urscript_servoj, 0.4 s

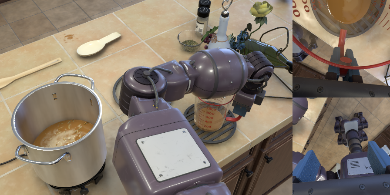R joints 141 36 -93 82 -39 91 -109, 452 84 538, 0 0 -100, 0 -100 0, 94. L joints 80 52 -80 93 -93 81 -48, 620 178 122, 1 6 -100, 97 -26 0, 10. Torso joints 290. Camera -112 314 921, 67 14 -73, 20 -98 -1
servoj([2.4667, 0.6249, -1.6313, 1.4284, -0.6762, 1.5926, -1.9061]) # right
rq_move(0) # right
servoj([1.3979, 0.9050, -1.4013, 1.6154, -1.6274, 1.4166, -0.8323]) # left
rq_move(228) # left
set_torso([0.290])

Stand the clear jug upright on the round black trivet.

servoj([2.4672, 0.6254, -1.6310, 1.4295, -0.6760, 1.5924, -1.9054]) # right
servoj([1.3970, 0.9032, -1.4041, 1.6159, -1.6331, 1.4162, -0.8288]) # left
rq_move(142) # left
